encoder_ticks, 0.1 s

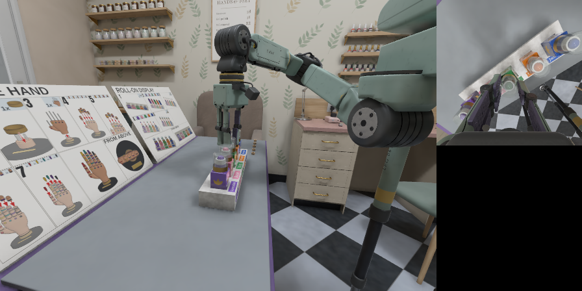R joints 71 111 -70 124 -62 94 -86, 581 -17 127, 0 0 -100, -59 -80 0, 31. Torso joints 556. Base. Camera 497 505 263, 21 -94 -28, -97 -22 1
2857,3306,1252,3464,1346,3116,1074,31,556,0,0,2048

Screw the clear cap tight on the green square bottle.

2857,3306,1252,3463,1346,3116,1363,2,556,0,0,2048
